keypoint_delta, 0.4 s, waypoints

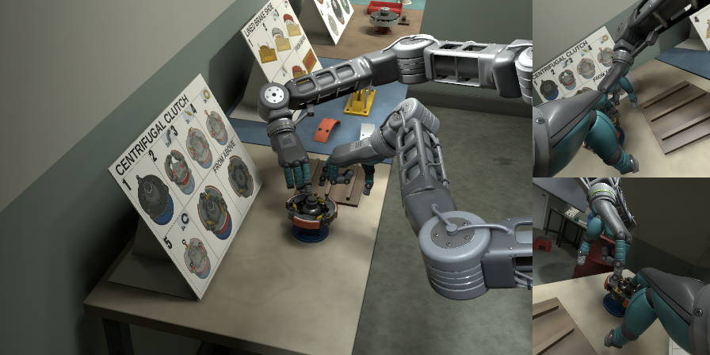R 90 750 1092, 22 93 -29, 13 -32 -94, 51, tips 16 2 125, 15 92 126, 6 44 74, -10 40 66. L 172 715 1069, -7 99 10, 97 9 -21, 56, tips 15 2 124, 15 -95 126, 6 -43 74, -10 -40 66. Base. Camera 802, 0 55 84, 100 -1 0

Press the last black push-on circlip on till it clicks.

R500506500501498497500502505t500500500i501500499m500500501r500500500 L500500500505500500496499502t500500500m500500500r500500500 B500500500
